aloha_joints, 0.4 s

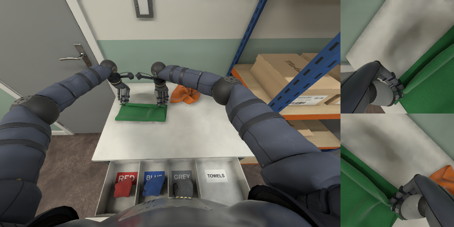R joints 82 3 -92 53 -101 80 -125, 603 18 844, -50 3 -86, 86 -7 -50, 0, tips 15 39 125, 22 52 126, 4 51 127, -12 47 121, -28 49 109. L joints 79 28 -85 55 81 -78 11, 639 229 844, -48 14 -86, -83 23 50, 0, tips 13 -39 125, 21 -52 126, 5 -52 126, -13 -47 121, -27 -49 110. Torso joints 651. Base. Head -5 52. Camera 126 -7 1356, 61 -5 -79, -9 -100 0
[1.387, 0.487, -1.491, 0.958, 1.411, -1.357, 0.200, 0.00, 0.013, -0.039, 0.125, 0.021, -0.052, 0.126, 0.005, -0.052, 0.126, -0.013, -0.047, 0.121, -0.027, -0.049, 0.110, 1.430, 0.046, -1.606, 0.917, -1.760, 1.388, -2.175, 0.00, 0.015, 0.039, 0.125, 0.022, 0.052, 0.126, 0.004, 0.051, 0.127, -0.012, 0.047, 0.121, -0.028, 0.049, 0.109, 0.651, 0.000, 0.000, 0.000, -0.088, 0.907]

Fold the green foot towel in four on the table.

[1.381, 0.476, -1.490, 0.931, 1.413, -1.357, 0.184, 0.00, 0.020, -0.079, 0.104, 0.019, -0.031, 0.116, 0.005, -0.040, 0.119, -0.013, -0.047, 0.122, -0.027, -0.049, 0.110, 1.422, 0.040, -1.607, 0.897, -1.758, 1.385, -2.179, 0.00, 0.020, 0.077, 0.105, 0.019, 0.032, 0.116, 0.005, 0.038, 0.120, -0.012, 0.047, 0.121, -0.028, 0.050, 0.109, 0.651, 0.000, 0.000, 0.000, -0.086, 0.907]
